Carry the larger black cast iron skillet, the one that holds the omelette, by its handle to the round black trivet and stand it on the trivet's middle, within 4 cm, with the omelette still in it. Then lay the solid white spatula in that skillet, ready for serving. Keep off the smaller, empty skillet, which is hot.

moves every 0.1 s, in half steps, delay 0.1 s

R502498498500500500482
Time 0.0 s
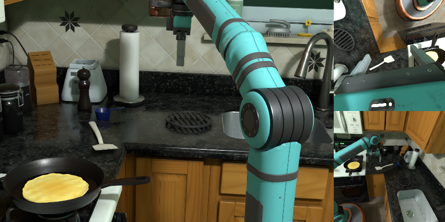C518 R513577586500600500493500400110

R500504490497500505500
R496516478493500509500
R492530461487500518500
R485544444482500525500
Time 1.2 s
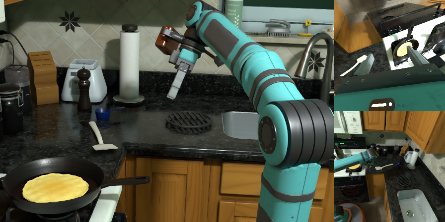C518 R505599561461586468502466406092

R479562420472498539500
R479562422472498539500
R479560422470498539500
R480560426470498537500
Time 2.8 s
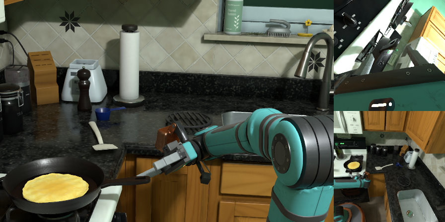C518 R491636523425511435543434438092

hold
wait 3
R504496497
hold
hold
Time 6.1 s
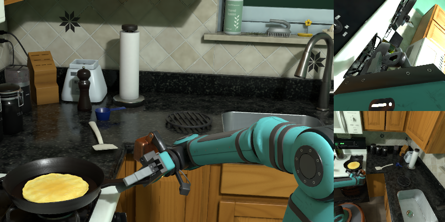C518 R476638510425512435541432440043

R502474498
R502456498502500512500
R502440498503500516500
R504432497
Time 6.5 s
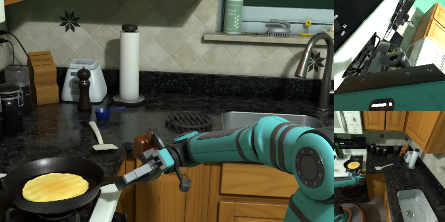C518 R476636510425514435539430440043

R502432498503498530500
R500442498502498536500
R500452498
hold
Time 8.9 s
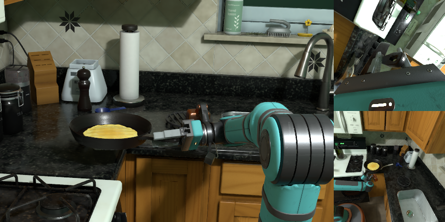C518 R495627560401508485505430429043

R558486634513536518500
R560486634515536518500
R560486634515536516500
R560484634517538516500
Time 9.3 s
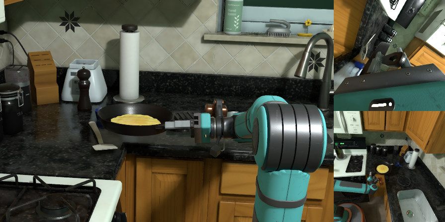C518 R504627583401508509488428431043

R560484634516538514500
R562484634518538513500
R562486634520538511500
R564486633520538509500
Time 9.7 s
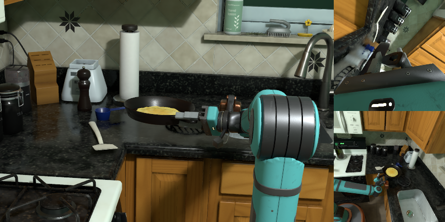C518 R514627606406508533472427438043

R562494632519536493500
R559502624519534493500
R554512611519530495500
R539528581525522502500
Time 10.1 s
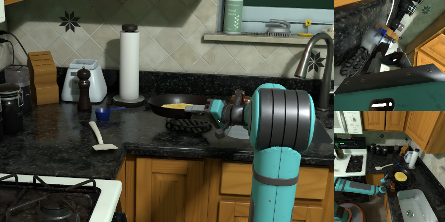C518 R523629628417516553453428449044

R523544545521510503500
R509552517514500502500
R503548504514496502500
R500532500519498503500
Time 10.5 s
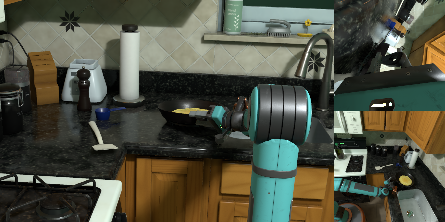C518 R527638636421515560450428452043

R502524498508500501500
R502514498506500499490
R502504498506498499490
R502498500508498499490
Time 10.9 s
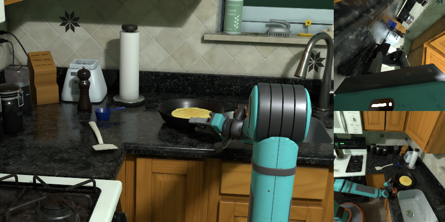C518 R527643636421513560451428451040

R502496500508498497490
hold
hold
hold
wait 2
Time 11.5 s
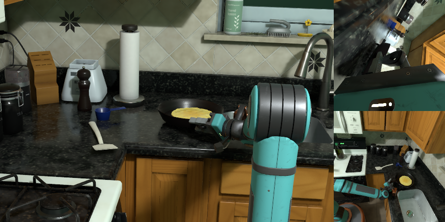C518 R527643636421512560451428450039

R500498498508498497539
hold
hold
R502498498
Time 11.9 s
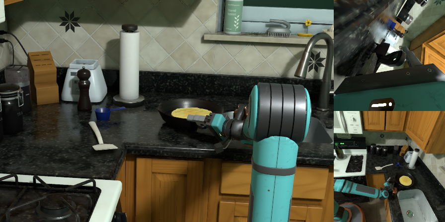C518 R527643636421511560451430448079

R511496490
R527492477
R545480462499502496500
R559460450496502488500
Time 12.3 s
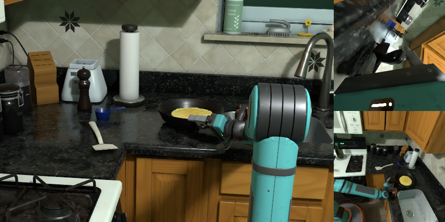C518 R529642635421511560451430448078

R551438453491502479500
R529420467487502468500
R498416486483502460500
R469422499481504457500
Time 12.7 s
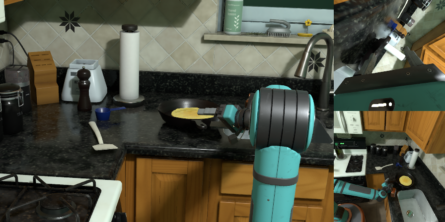C518 R536633628423524560442435451078

R441438510481504457500
R413458516483504456500
R390482522483504458500
R377500526485502460500
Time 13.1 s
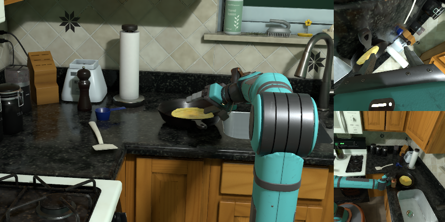C518 R526624630434548557426447459078

R371512527486502464500
R369520527486502466500
R369522527487502468500
R369522527487502468500
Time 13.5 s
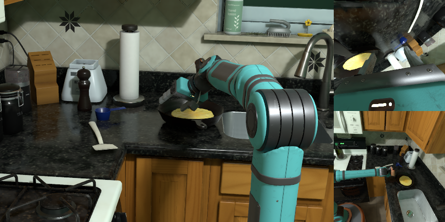C518 R505626634447566553416461464078

R369522527489502467500
R368522525487502468500
R370522525487502470500
R371522527487502470500
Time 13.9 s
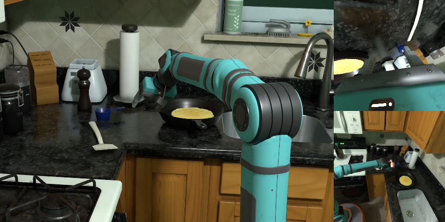C518 R483630638461578549409475467078

R373524527489502469500
R374526524489502471500
R380530521490502473500
R385534518490502475500
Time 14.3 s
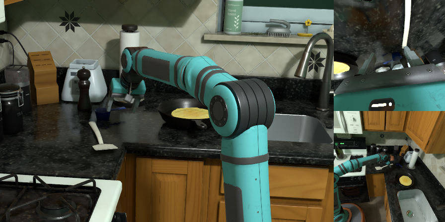C518 R462635643476587544405489469078

R399534514491502479500
R418530509493502485500
R444520505496500490500
R472510502
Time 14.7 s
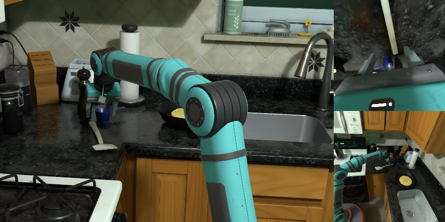C518 R445641645487591540404499471078

R490502500
hold
hold
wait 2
R499514506
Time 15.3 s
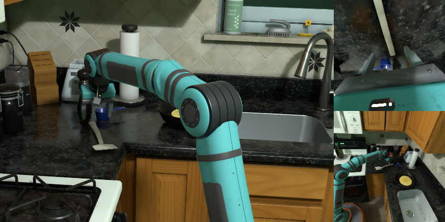C518 R443642645488591539404500470078

R496532515
R494554523
R494562525
R494556523
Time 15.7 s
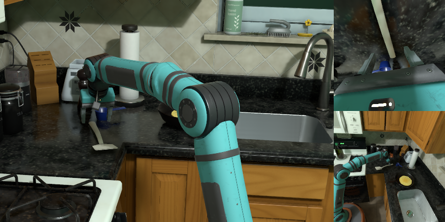C518 R442648648488591539404500470078

R495544519
R498526511
hold
hold
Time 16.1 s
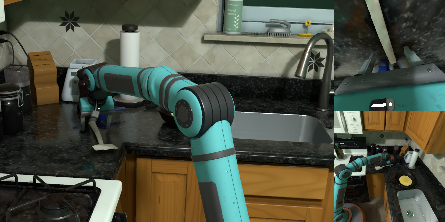C518 R441655651488591539404500470078

hold
hold
R502496498500500500460
R502496498500500500460
R502496498500500500460
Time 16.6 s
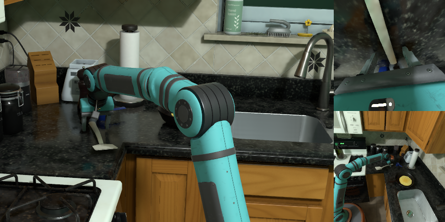C518 R441655651488591539404500470060

R502496498500500500460
R502498498500500500470
hold
R502488498
R502472498
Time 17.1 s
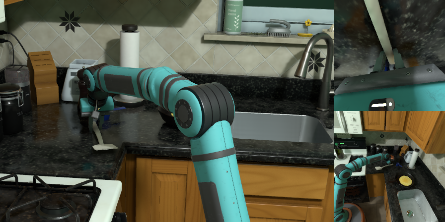C518 R441655651488591539404500471023

R502450498
R502428498
R502420500
R502424498
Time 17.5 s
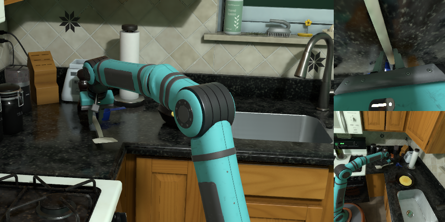C518 R441648651488591539404500470023

R502442498
R502464498
hold
hold
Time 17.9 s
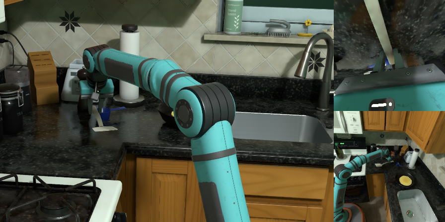C518 R441639651488591539404500470023

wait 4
R502494498
hold
hold
hold
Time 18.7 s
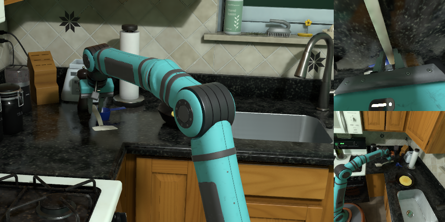C518 R441639651488591539404500470023

hold
R520492509502494502500
R538488524503486504500
R566480544505474505500
R585476559507464507500
R601472571509458507500
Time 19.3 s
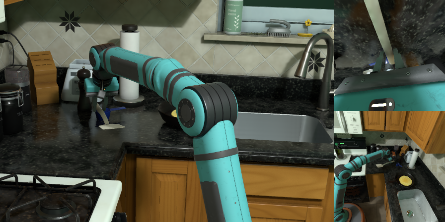C518 R445638655485591539407499464023

R608470578511456508500
R612470579511454508500
R612470579511454508500
R614468577511454506500
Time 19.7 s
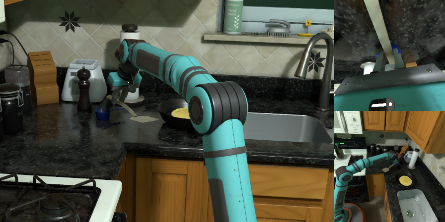C518 R461634667471588538418498443023

R614470577511454506500
R614470577509454507500
R611474575509454509500
R603488573509456507500
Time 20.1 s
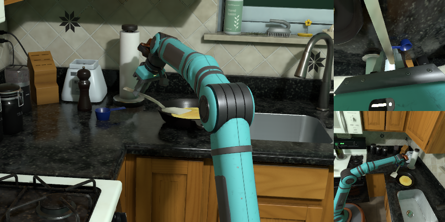C518 R479629681458584534436499423023

R590506567509460507500
R559536549507472503500
R529560530502484500500
R508564511
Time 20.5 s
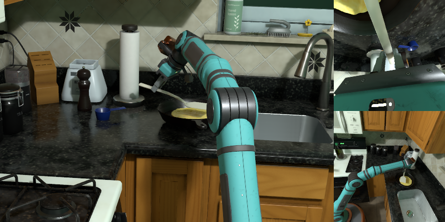C518 R494630693448581527455501411023

R498552502
R500530498
hold
hold
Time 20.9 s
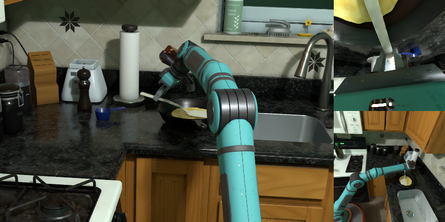C518 R495640694448582525458501409023

R502498498
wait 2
R502496498500500500540
R502496498500500500540
R502496498500500500540
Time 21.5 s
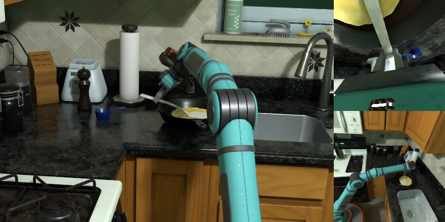C518 R495640694448582525458501409026

R502496498500500500530
hold
hold
R507488495
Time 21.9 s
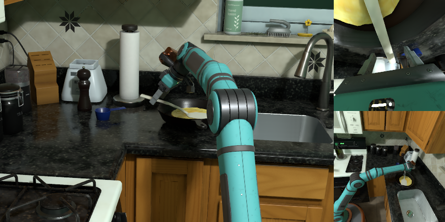C518 R495640694448582525458501409078

R516474489
R528456473
R536442450
R542438424
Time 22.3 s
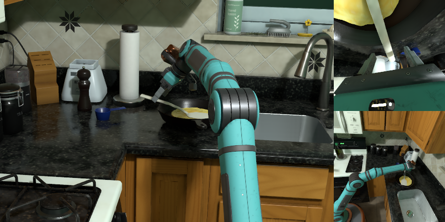C518 R497636692448582525458501409078

R543440404
R543444392
R542444386
R538448386
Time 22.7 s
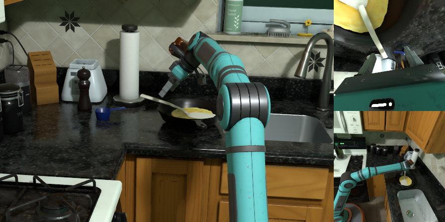C518 R504627677448582525458501409078

R537450391
R533456405
R528464425
R520476448
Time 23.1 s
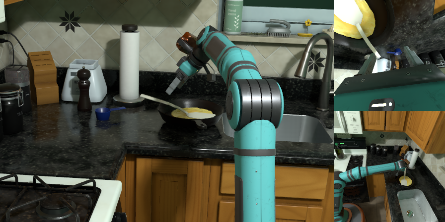C518 R510619661448582525458501409078

R511486470
hold
hold
hold
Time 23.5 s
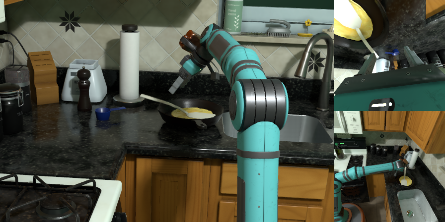C518 R512618656448582525458501409078

hold
hold
hold
hold
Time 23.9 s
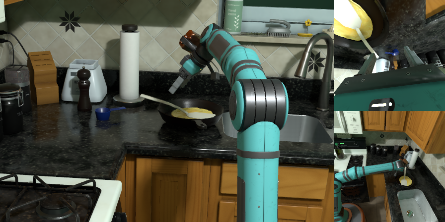C518 R512617656448582525458501409078

hold
hold
hold
hold
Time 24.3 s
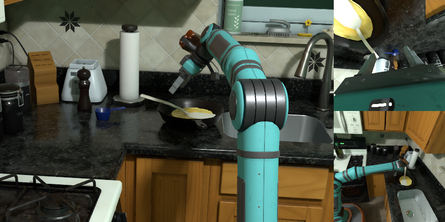C518 R512617656448582525458501409078

done
